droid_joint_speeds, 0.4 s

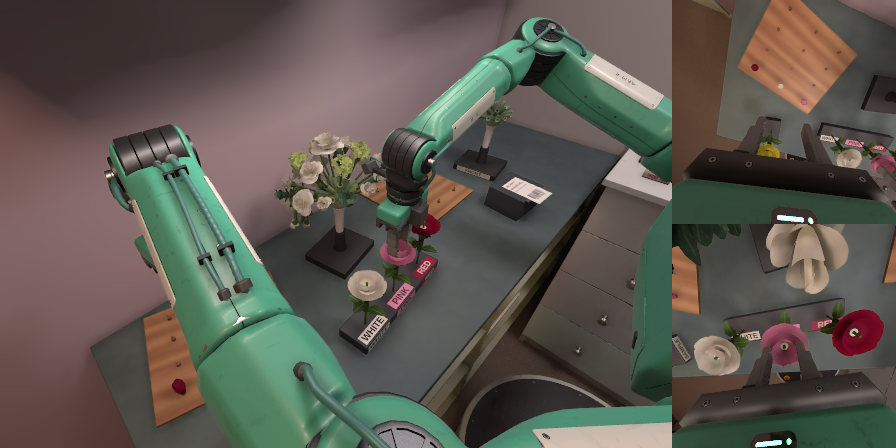R joints 113 8 -109 92 -67 75 -97, 543 60 184, 0 0 -100, -10 -100 0, 35. L joints 112 43 -103 66 104 -97 19, 708 386 284, 1 -1 -100, -7 -100 1, 53. Torso joints 509. Base. Camera 349 553 687, 44 -62 -65, -83 -56 -3

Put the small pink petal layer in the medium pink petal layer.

[0.00, -0.01, 0.00, -0.01, 0.00, 0.01, 0.00, 0.55, 0.00, 0.00, 0.00, 0.00, 0.00, 0.00, 0.00, 0.52, 0.000, 0.000, 0.000, 0.000]
